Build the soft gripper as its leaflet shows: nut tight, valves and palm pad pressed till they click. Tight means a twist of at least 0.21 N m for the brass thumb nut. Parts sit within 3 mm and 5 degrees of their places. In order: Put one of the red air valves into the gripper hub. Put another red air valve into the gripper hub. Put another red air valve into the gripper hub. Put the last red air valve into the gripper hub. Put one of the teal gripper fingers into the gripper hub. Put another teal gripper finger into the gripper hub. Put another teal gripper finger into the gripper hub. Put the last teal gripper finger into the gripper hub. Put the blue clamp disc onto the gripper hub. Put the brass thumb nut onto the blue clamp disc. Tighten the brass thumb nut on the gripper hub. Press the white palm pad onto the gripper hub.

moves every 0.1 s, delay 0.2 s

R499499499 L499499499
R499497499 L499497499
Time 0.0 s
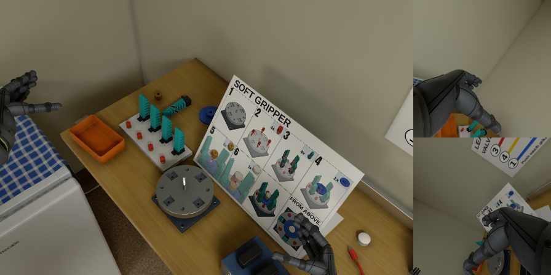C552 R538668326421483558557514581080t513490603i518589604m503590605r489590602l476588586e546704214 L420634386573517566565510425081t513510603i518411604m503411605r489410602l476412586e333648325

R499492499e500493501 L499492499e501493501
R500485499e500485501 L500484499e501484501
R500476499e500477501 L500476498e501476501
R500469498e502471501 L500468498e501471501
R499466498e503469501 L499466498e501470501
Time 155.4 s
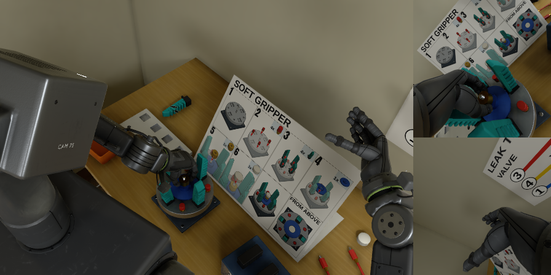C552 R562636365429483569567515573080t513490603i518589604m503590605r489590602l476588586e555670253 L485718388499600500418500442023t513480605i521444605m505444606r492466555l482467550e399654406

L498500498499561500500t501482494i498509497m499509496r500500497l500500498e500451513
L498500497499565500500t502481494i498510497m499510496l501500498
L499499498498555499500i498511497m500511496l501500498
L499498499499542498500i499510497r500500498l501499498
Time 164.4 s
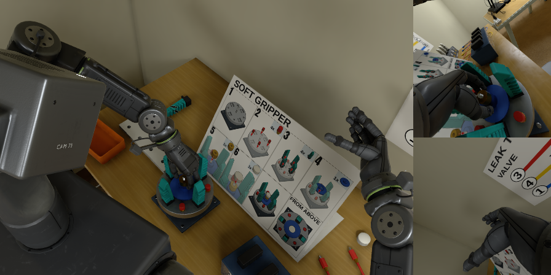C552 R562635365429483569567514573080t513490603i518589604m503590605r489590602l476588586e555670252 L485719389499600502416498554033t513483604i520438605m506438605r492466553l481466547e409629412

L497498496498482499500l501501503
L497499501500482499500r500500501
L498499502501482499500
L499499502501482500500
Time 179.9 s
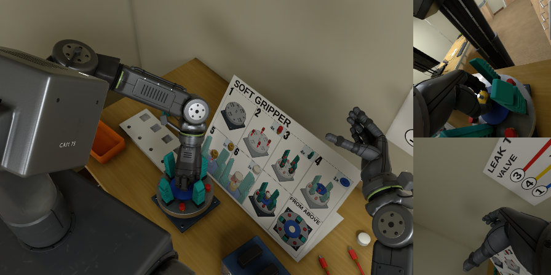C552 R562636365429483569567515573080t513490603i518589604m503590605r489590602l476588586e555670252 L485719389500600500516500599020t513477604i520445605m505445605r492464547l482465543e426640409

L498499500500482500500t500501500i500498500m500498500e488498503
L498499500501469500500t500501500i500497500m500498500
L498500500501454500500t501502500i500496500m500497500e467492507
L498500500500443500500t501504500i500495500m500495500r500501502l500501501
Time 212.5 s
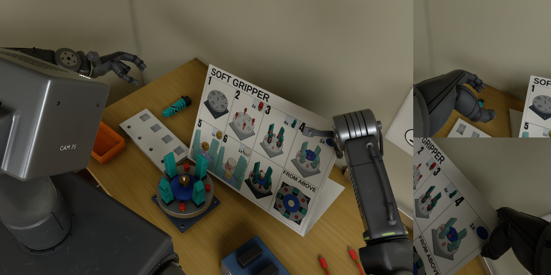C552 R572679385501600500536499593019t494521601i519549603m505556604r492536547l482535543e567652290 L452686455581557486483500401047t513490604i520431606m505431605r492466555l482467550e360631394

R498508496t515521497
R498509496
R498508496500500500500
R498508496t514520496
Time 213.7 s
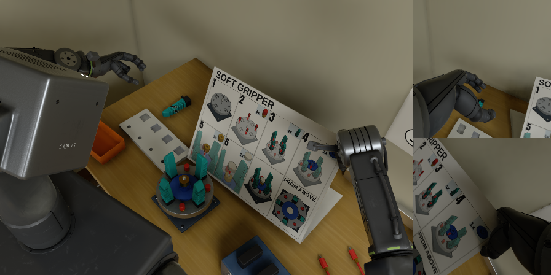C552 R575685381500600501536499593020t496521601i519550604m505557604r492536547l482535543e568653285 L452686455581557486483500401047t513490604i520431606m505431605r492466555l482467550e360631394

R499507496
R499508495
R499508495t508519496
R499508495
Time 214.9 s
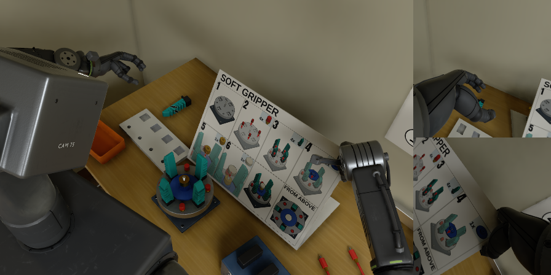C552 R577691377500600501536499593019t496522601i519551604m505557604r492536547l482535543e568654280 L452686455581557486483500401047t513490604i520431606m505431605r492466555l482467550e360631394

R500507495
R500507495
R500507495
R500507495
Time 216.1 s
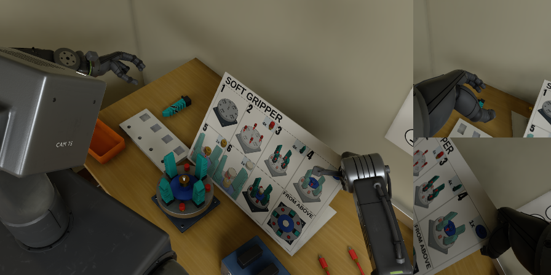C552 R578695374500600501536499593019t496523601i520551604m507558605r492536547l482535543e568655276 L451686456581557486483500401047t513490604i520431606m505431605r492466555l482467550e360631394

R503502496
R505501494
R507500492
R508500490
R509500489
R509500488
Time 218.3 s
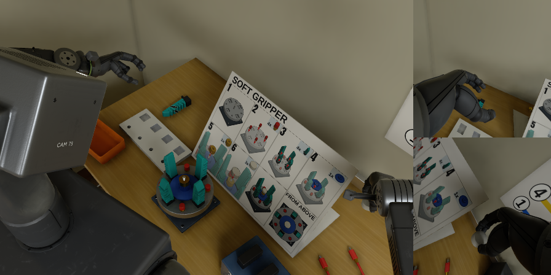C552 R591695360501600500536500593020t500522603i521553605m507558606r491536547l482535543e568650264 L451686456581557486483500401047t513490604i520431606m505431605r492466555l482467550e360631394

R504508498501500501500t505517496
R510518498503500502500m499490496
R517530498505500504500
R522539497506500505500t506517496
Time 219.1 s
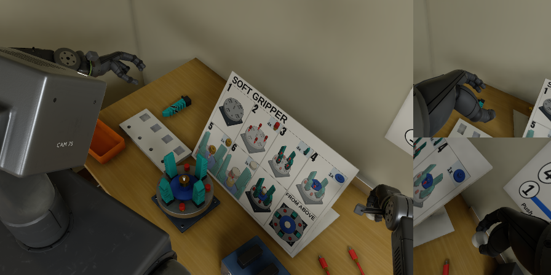C552 R598708360495600506536496593019t497523602i521552604m507558606r491536547l482535543e567654265 L451686456581557486483500401047t513490604i520431606m505431605r492466555l482467550e360631394

R504555498i499495498m498488496
R501554499
R500547499t508516496i499496498
R499539499
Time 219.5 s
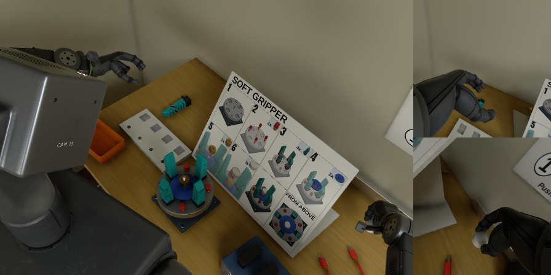C552 R601725359492599509536494593017t495525601i521550604m507558606r491536547l482535543e564661269 L451686456581557486483500401047t513490604i520431606m505431605r492466555l482467550e360631394

R499530499
R499523498
R499515498t509514498i498497499m499489496
R499507499t511511499m499490496
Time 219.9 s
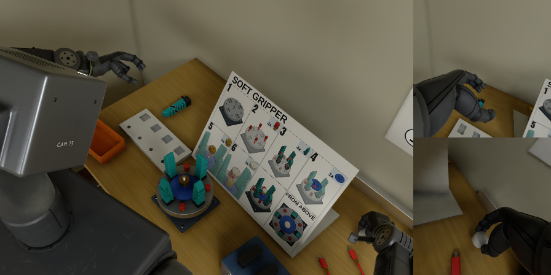C552 R601738360492599509536494593017t495525601i521551604m507559606r491536547l482535543e561668274 L451686456581557486483500401047t513490604i520431606m505431605r492466555l482467550e360631394

hold
Ri499496499
Rm499491497
Rt506515497
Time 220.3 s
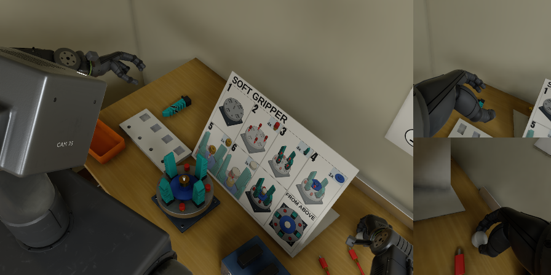C552 R601741359492599509536494593020t499522603i520553604m507558606r491536547l482535543e560670276 L451686456581557486483500401047t513490604i520431606m505431605r492466555l482467550e360631394

hold
Rt505516496i499494498
hold
Rm499490496
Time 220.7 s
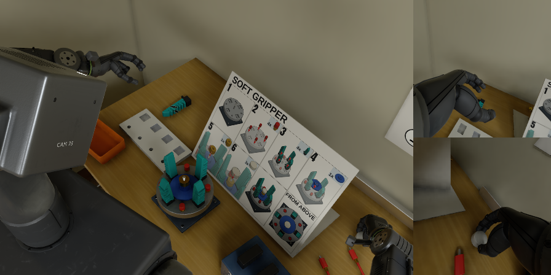C552 R601741359493599509536494593021t500522603i521553605m507558606r491536547l482535543e560670276 L451686456581557486483500401047t513490604i520431606m505431605r492466555l482467550e360631394

R500499500t505517496
hold
hold
R499499499t506517496
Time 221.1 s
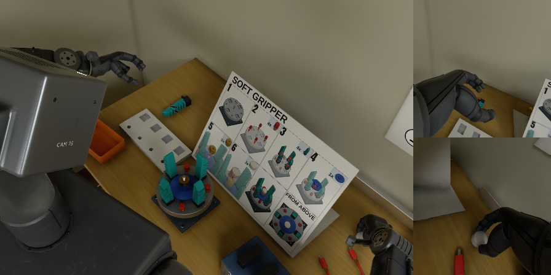C552 R601741360493599509536494593020t499523602i521552604m507558606r491536547l482535543e560670276 L451686456581557486483500401047t513490604i520431606m505431605r492466555l482467550e360631394

Ri499494498m498489496
Rt506518495
R500500498
R501501498t506519495m499488496
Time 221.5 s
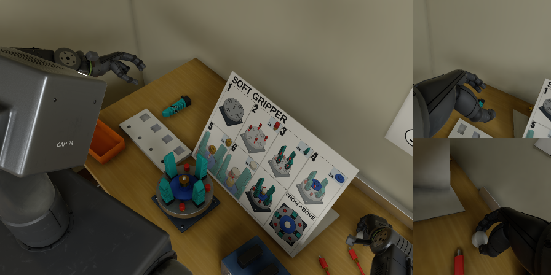C552 R601741360493599509536494593019t498523602i521552604m507558606r491536547l482535543e560670276 L451686456581557486483500401047t513490604i520431606m505431605r492466555l482467550e360631394

R502503497t507515497i498496499m499489496
R503504497t509512498m499490496
hold
hold
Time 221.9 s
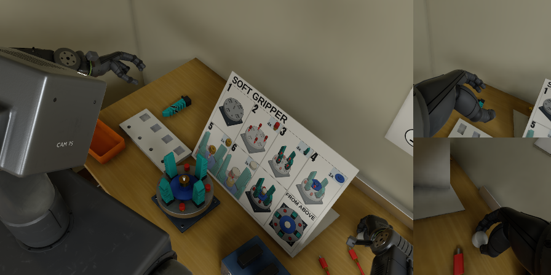C552 R601741359493599509536494593019t497524602i521552604m507558606r491536547l482535543e560670276 L451686456581557486483500401047t513490604i520431606m505431605r492466555l482467550e360631394

Rm499491497
hold
Rt505516497
Ri499494499
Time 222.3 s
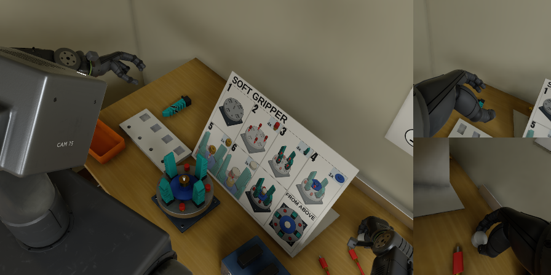C552 R602742359492599509536494593021t500522603i520553605m507558606r491536547l482535543e559670277 L451686456581557486483500401047t513490604i520431606m505431605r492466555l482467550e360631394

Rt505516496i499494498
R500500499t505517496m499490496
R500502499
R500503499
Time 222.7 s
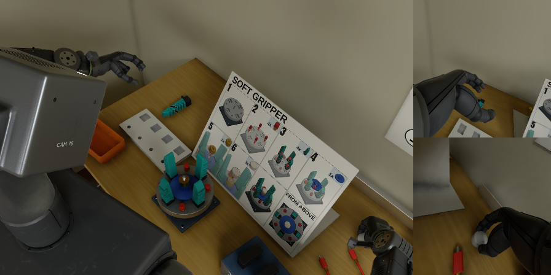C552 R602742359493599509536494593020t499523603i520552605m507558606r491536547l482535543e559670277 L451686456581557486483500401047t513490604i520431606m505431605r492466555l482467550e360631394

Rt506517496
R499499499t505519495i499493498m499489496
Rt505520495
hold
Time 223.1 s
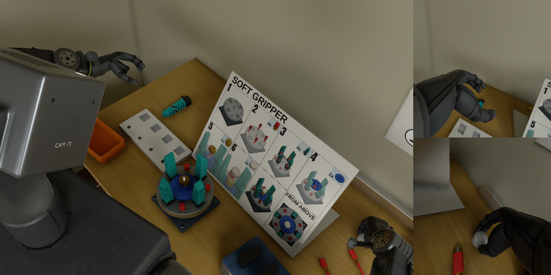C552 R602742359493599509536494593019t498523602i520552604m507558605r491536547l482535543e559671277 L451686455581557486483500401047t513490604i520431606m505431605r492466555l482467550e360631394

Ri499495499
hold
hold
R499499499t506513497i499497499m499491497
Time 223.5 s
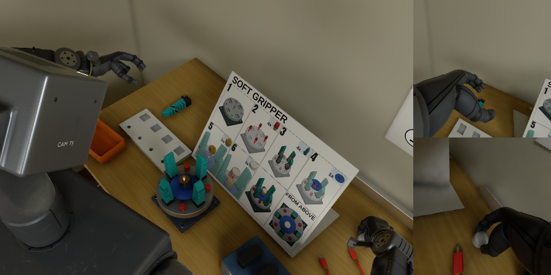C552 R602742359493599509536494593017t495525601i521551604m507558606r491536547l482535543e559670277 L452686456581557486483500401047t513490604i520431606m505431605r492466555l482467550e360631394

R499498499t502504499i500499499m500497499
Rt500499500i500501500m500501500
Rt500499500i500501500
Rt501499500i500502500m500501500
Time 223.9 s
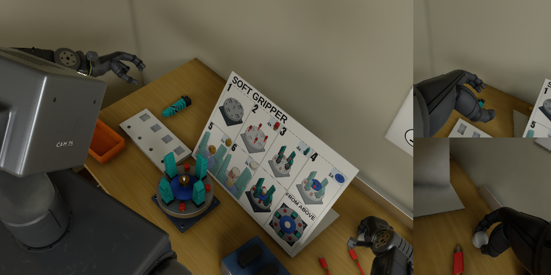C552 R602742359493599509536494593018t494524601i521551604m508559606r491536547l482535543e559670277 L451686456581557486483500401047t513490604i520431606m505431605r492466555l482467550e360631394

R499498499t501498500i500502500m500502500
R500494499t504494501i500507500m500505499r500499501l500500501
R500489499499500498500t511488502i499513500m499510499l500499503
R501486499495498495500t513489503i499513501m498508500r500498505l500499502
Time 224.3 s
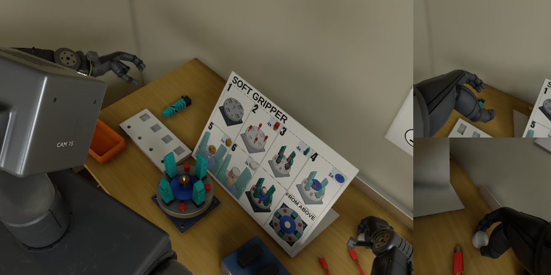C552 R602742359493599509536494593024t495521601i521554605m508562606r491536547l482535543e559670277 L451686456581557486483500401047t513490604i520431606m505431605r492466555l482467550e360631394

R502486499491497493500t511493502m498503500r500499503l501498504
R502489499492497493500t507498501r500499506l501500503
Rt505500500
Rt503500500l500500501
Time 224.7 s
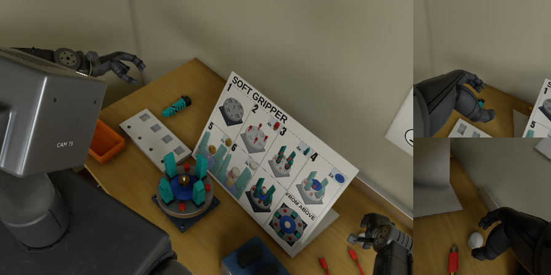C552 R603738359497600503534498594046t508510604i520568606m506569605r491534551l482533547e561668276 L451686455581557486483500401047t513490604i520431606m505431605r492466555l482467550e360631394

Rr500500502l500500501
hold
Rl500500501
hold
hold
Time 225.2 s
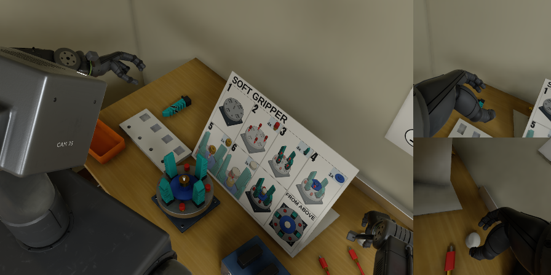C552 R603737359500600501533499594046t512510604i520568606m505569605r491534556l481533549e562667276 L451686456581557486483500401047t513490604i520431606m505431605r492466555l482467550e360631394

R500500498
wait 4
R500505498
R500511498
R500515498
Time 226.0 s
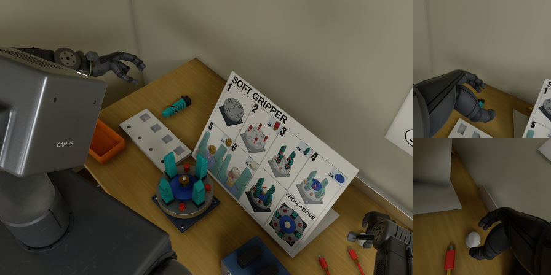C552 R603737358500600501533499594046t512510604i520568606m505569605r491534556l481533549e562667276 L451686456581557486483500401047t513490604i520431606m505431605r492466555l482467550e360631394

R499514499
R499509499
hold
R499501499
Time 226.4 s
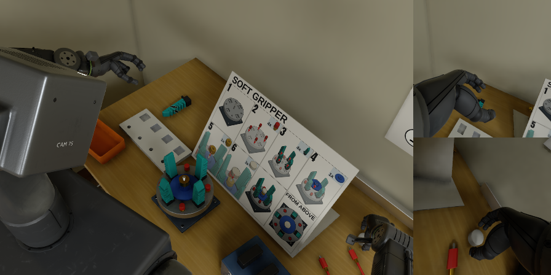C552 R603741358500600501533499594046t512510604i520568606m505569605r491534556l481533549e561668277 L451686456581557486483500401047t513490604i520431606m505431605r492466555l482467550e360631394

hold
hold
R500501500t500506500i500494500m500494500l501499501
Rt500512500i500489500m500489500
R500501500t500512500i500487500m500488500
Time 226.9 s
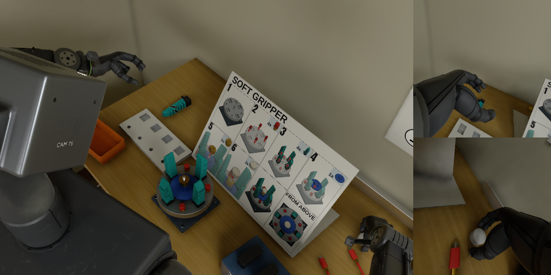C552 R603742358500600501533499594045t512510604i520568606m505569605r491534556l481533549e560669278 L451686456581557486483500401047t513490604i520431606m505431605r492466555l482467550e360631394

Rt500511500i499493500m500489500
Rt501499500i499498500m500499500
Rt501508498i499495498m500497498r500500499l500500499
Rt502517495i499491497m499493496r500500497l500500498
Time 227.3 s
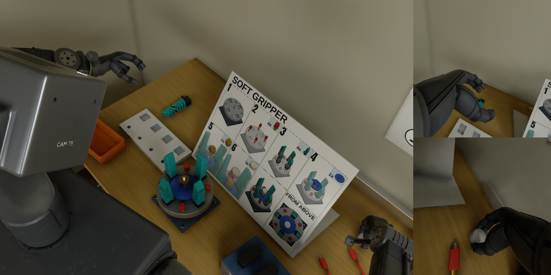C552 R603743359500600501533499594027t512519605i520558606m505558606r491534556l482533550e560669279 L451686456581557486483500401047t513490604i520431606m505431605r492466555l482467550e360631394

Rt502523493i499488497m499490496l501500498
Rl501501498
R499498499t502522493i498488497m500490497r500500498l501501498
R499489499t501518495i498489497m500491497r500500498
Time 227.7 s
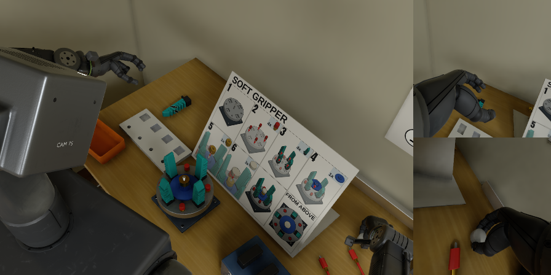C552 R603743358500600501533499594024t513520604i520557605m505557605r491534553l482533548e560669279 L451686456581557486483500401047t513490604i520431606m505431605r492466555l482467550e360631394

R499478499t501515496i498491497m500493498r500500498l500500498
R498468497r500500498l500500498
R494462494i499492498r500500498
R484457487t501518495i499491497m500492497r500500498l500500498
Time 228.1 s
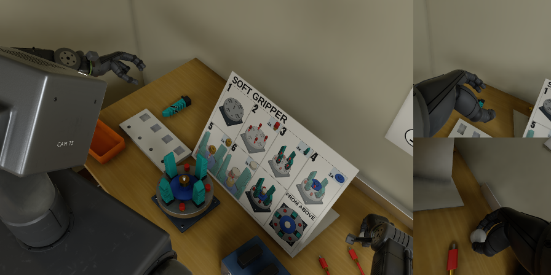C552 R603739359500600501533499594024t512520604i520556605m505557605r492534551l482533546e561668277 L452686456581557486483500401047t513490604i520431606m505431605r492466555l482467550e360631394

R475453480t502520494i499489497m500491497r500501498
R466449474t502522493i498488497m500490497l500501499
R460447470r500501499l500501499
R455446472r500501499
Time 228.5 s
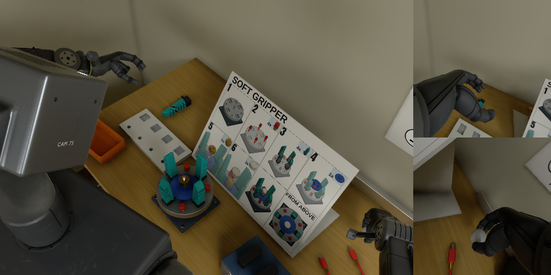C552 R599726355501600501533499594023t512520604i520556605m505557605r492534549l482533544e564662268 L452686456581557486483500401047t513490604i520431606m505431605r492466555l482467550e360631394

R451448476m500490496l500501499
R446452489499498502500
R442457502499497502500
R440465518499496501500e504499510
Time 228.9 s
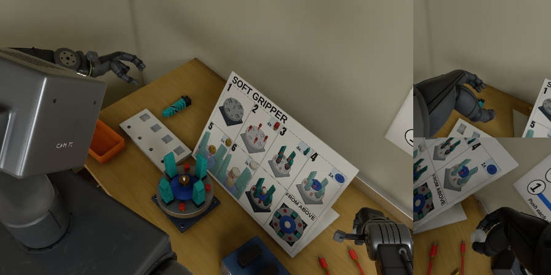C552 R585709347502600501533499594023t512520604i520556606m505557605r492535548l482535543e565651253 L451686455581557486483500401047t513490604i520431606m505431605r492466555l482467550e360631394

R440472529500495501500e504513525
R441477538500495501500
R441480542500494501500
R440482542500494500500
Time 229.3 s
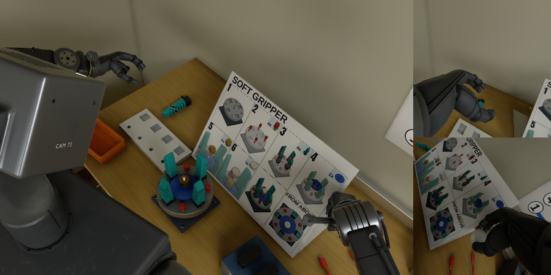C552 R567699352501600500529500596023t512520604i520556606m505557605r492535548l482535543e566648253 L451686456581557486483500401047t513490604i520431606m505431605r492466555l482467550e360631395

R439484541500494500500
R437486539501495500500e497516560
R435488536501495501500e498504561
R432491532501495500500e500492561
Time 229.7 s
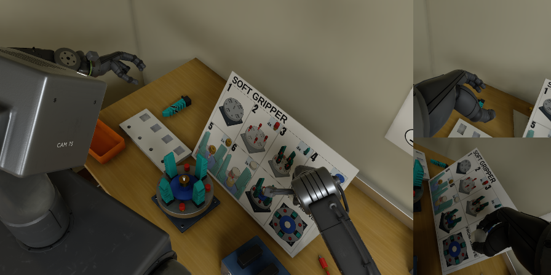C552 R548693365500600500523500597023t512520604i520556606m505557605r492535548l482535543e566658268 L452686456581557486483500401047t513490604i520431606m505431605r492466555l482467550e360631395

R431494528500494500500e498486562
R430497525500494500500e495482563
R429498522500494500500e491478565
R429499521501495501500e486475566
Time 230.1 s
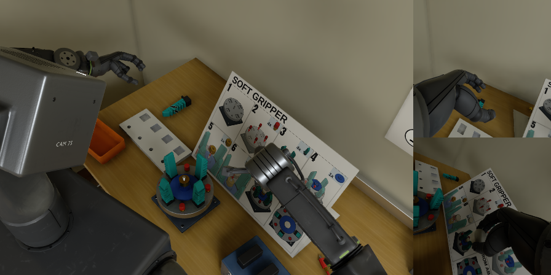C552 R527691376500600500518500598023t512520604i520556606m505557605r492535548l482535543e565658287 L451686456581557486483500401047t513490604i520431606m505431605r492466555l482467550e360631394

R429499521500495501500e480471568
R429499521500495501500e474468568
R432501520500495500500e468466566
R443511516500495500500e468470555
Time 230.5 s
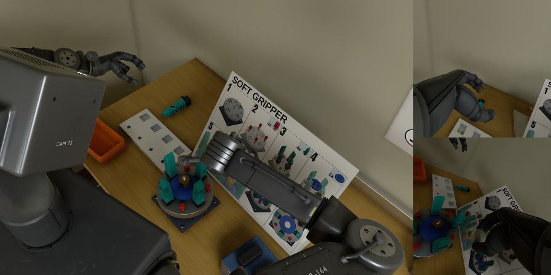C552 R504691383500600500513500599023t512520604i520556606m505557605r492535548l482535543e561651308 L451686456581557486483500401047t513490604i520431606m505431605r492466555l482467550e360631394

R457522511e473477541
R475533506e480488526
R489538502e487503513
R497538499e491513505
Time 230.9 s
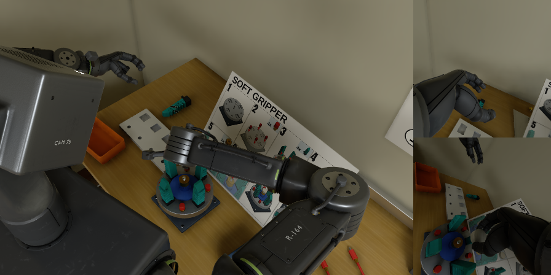C552 R486695388500600500508500600023t512520604i520556606m505557605r492535548l482535543e552641327 L451687456581557486483500401047t513490604i520431606m505431605r492466555l482467550e360631394

R500534498e494517501
R500523498
Rt501519495i499490497m500493498r500501499
Rt501515496i499492498m500494498
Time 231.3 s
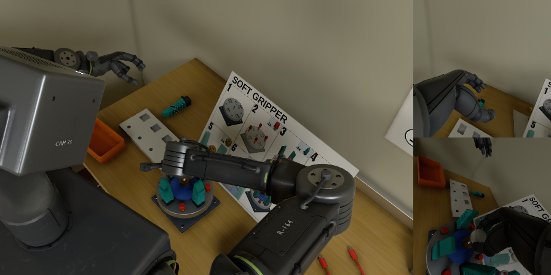C552 R485707389500600500508500600023t512520604i520556606m505557605r492535548l482535543e548643330 L451686456581557486483500401047t513490604i520431606m505431605r492466555l482467550e360631395

hold
hold
hold
hold
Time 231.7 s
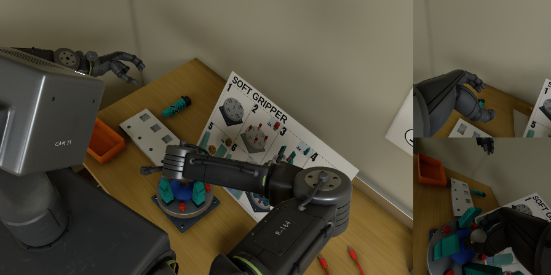C552 R484709389500600500507500600024t511520604i520556606m505558605r492536547l481535543e548645330 L451686456581557486483500401047t513490604i520431606m505431605r492466555l482467550e360631394

R501499498
hold
R501499498
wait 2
R501501498t503523493i498488496m500490496
R501503498498500501500t503525492i498487496m500489496
R501505498
R501505498497500502500
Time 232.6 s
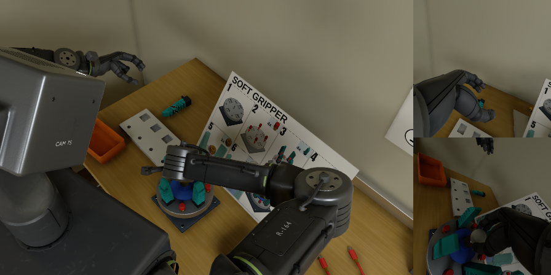C552 R485709389500600500507500600024t511520604i520556606m505558605r492536547l481535543e548645330 L451686456581557486483500401047t513490604i520431606m505431605r492466555l482467550e360631394

R501506499t504525491
R501506499
R500506499
R500506498
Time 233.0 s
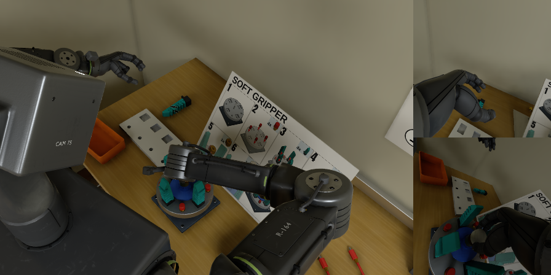C552 R485711389498600497507503600024t511520604i521556606m505558605r492536547l481535543e548646329 L451686456581557486483500401047t513490604i520431606m505431605r492466555l482467550e360631394

R500507499t503525492
R501506499m499488496
R501506499
R501507498t504527490i497487495
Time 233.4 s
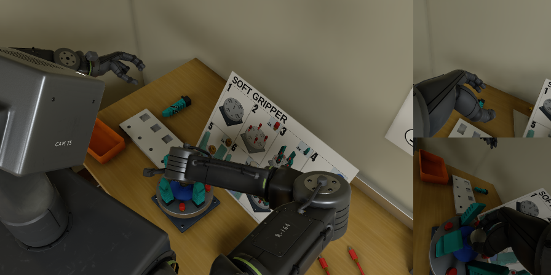C552 R485713389498600497507503600024t512520604i521556606m505557605r492536547l481535543e548647329 L451686456581557486483500401047t513490604i520431606m505431605r492466555l482467550e360631394

R501509498t504530489i497485495m500486495
R501509499t504532487i497484494m500485494
R501509498t504533486i498483494
hold
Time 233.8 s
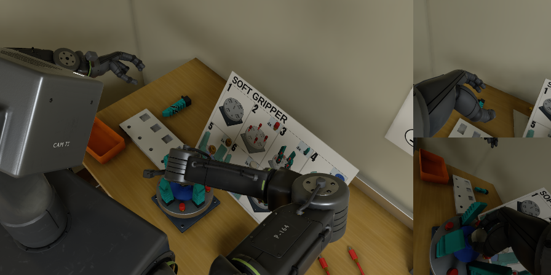C552 R485714389498600497507503600022t512521604i520555605m505557605r492536547l481535543e547648329 L451686456581557486483500401047t513490604i520431606m505431605r492466555l482467550e360631395

hold
hold
R501504498t502518495i498492498m500492498
R502500498t499500500i499500500m500499500
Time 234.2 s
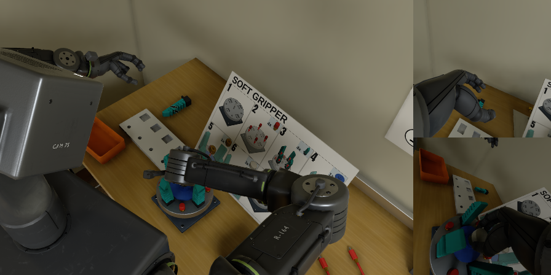C552 R485714389498600498507503600021t513521604i521554605m505556604r492536547l481535543e547648329 L451686455581557486483500401047t513490604i520431606m505431605r492466555l482467550e361631395

Rt500499500i500501500m500501500
R501500498t500499500i500502500m500501500
Rt500499500i500502500m500502500
R501497498t500499500i500502500m500503500
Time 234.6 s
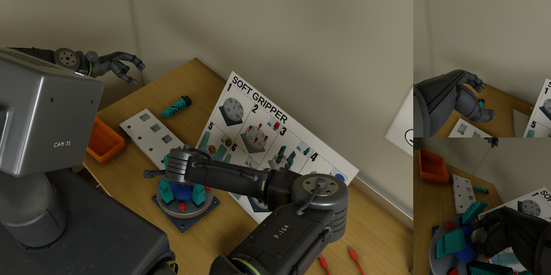C552 R485714389498600497507503600026t513518604i522555605m505558604r492536547l481535543e547648329 L451687456581557486483500401047t513490604i520431606m505431605r492466555l482467550e361631395

R500488498t500493500i500510500m500509501r500499503l500499503
R500478498t500491500i500514500m500510501e502485503
R500468499t500493500i498511500m500507500r500498506l501498505e504479503
R500463498t500497500i498504500r500500503l500500503e505475503
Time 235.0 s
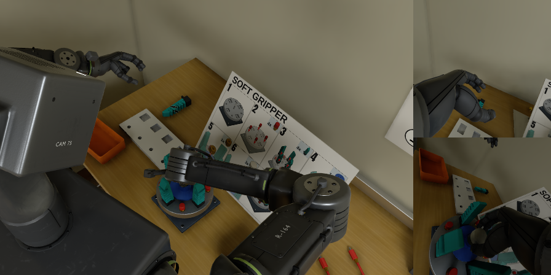C552 R485713388498600497507503600036t513514604i522562605m505564605r492536548l481535544e547648329 L451686456581557486483500401047t513490604i520431606m505431605r492466555l482467550e360631394

R500460498r500500503l500500502
R501458498i500499500r500500502l500500501
R503457498i500499500l500500501e505469501
R505458496500501501500l500500501e505462500
